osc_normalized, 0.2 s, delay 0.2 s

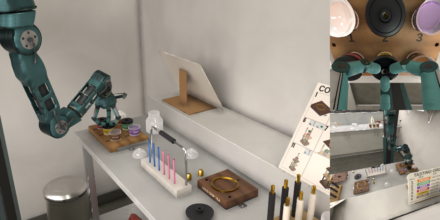R 328 275 70, 0 0 -100, -14 -99 0, 20, tips 0 -18 136, 16 9 136, -16 9 136. Base. Camera 368 -1299 736, 13 92 -36, 99 -15 -3

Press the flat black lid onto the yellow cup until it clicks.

[0.000, 0.000, -0.024, 0.000, 0.000, 0.000, 0.73, 0.000, 0.006, 0.001, 0.000, 0.000, 0.000, 0.000, 0.000, 0.000, 0.000, 0.000, 0.000]
